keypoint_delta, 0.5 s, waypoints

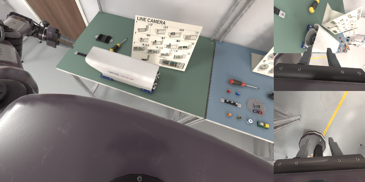R 526 553 -191, 0 100 -1, 18 -1 -98, 50. L -388 533 543, 82 57 5, 57 -82 4, 41. Base. Head 20 66. Camera 1608, 0 91 41, 100 0 0

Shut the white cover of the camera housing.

R500500500 L498496499499499500500499500 B500500500
